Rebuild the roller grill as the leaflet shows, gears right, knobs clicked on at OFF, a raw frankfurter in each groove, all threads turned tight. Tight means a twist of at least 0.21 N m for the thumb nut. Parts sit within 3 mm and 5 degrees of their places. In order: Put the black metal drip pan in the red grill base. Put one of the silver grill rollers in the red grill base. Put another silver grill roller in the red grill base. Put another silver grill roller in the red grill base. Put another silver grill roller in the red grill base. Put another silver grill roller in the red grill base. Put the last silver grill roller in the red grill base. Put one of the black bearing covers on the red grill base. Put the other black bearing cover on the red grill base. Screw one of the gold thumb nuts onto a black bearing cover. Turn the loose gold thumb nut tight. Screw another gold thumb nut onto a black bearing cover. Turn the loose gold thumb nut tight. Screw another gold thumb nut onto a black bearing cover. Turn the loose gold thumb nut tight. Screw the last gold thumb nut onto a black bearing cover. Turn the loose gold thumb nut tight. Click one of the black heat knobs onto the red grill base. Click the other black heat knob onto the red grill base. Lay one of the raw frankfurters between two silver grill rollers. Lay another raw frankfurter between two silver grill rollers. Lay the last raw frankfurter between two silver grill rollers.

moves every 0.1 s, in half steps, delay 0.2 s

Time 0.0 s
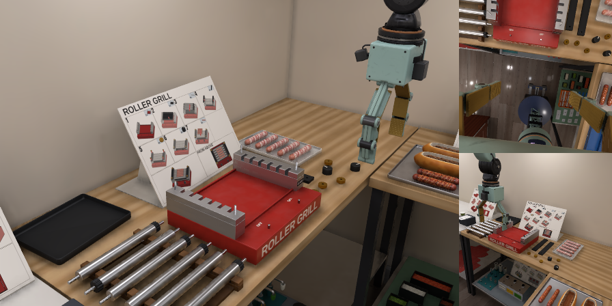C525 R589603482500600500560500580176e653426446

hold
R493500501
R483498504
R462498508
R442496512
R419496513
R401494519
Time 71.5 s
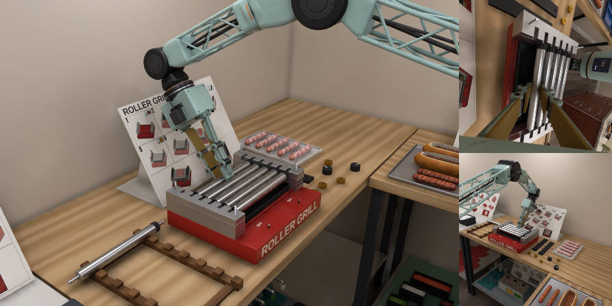C525 R499643526547581465565441452030e554526504

hold
R495490504
R488478510
R476458518
R467444523
R461436525
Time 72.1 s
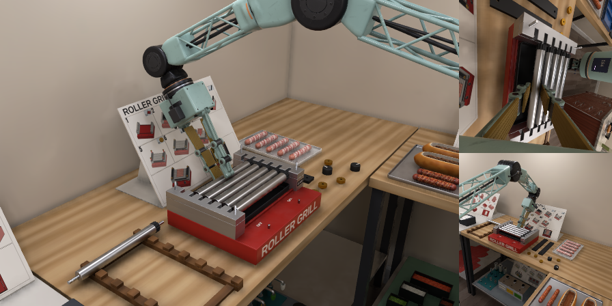C525 R498641527547581465565442452031e554526504

R460434527
R456442514501500502500
R449452493504500505500
R444468461506500508500
R436492431510498515500
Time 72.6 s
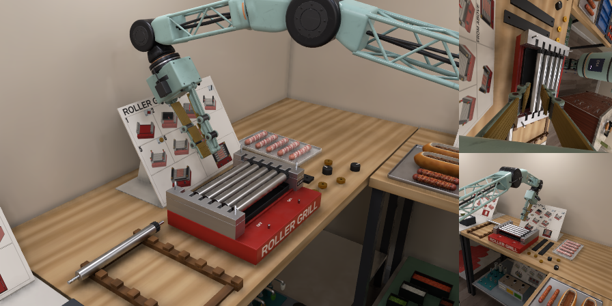C525 R487625533546582466566443451031e551536506

R434508404514498520500
R432516392517500523500
R429522389518500527500
R429520389518500527500
R430516387519500528503
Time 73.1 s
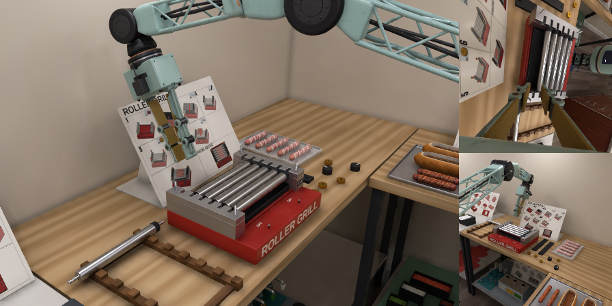C525 R472623515536590475572456447031e548524491

R428520388517500530500
R431520388517500530500
R431520391517500530500
R436528397515498527500
R447536413514498522500
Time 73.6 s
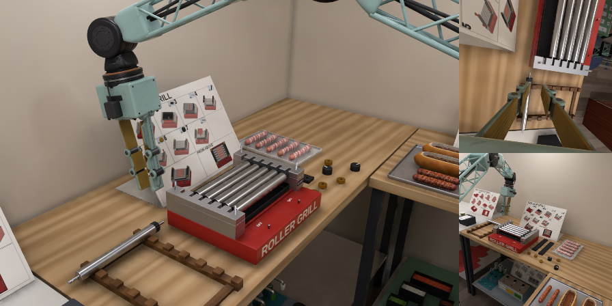C525 R454629487517598489579480442034e547506468

R460548437510500518500
R475556461506500513500
R489552483
R496540493500500506500
R500522497
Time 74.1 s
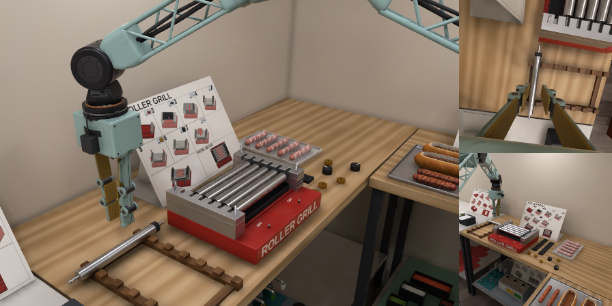C525 R441640467503600500581498442034e545504451

R500508500
R500502500
hold
hold
hold
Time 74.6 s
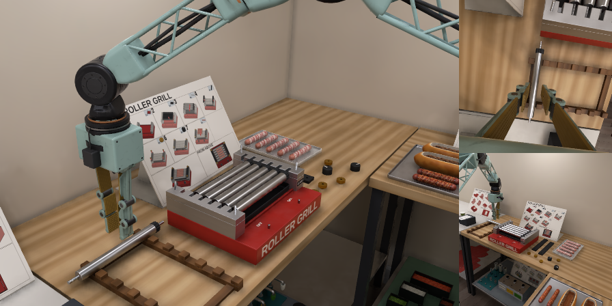C525 R441646466500600500581500442034e544506451

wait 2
R498508501
R498518501
R498534501
R497542500
R497544500
R500540500
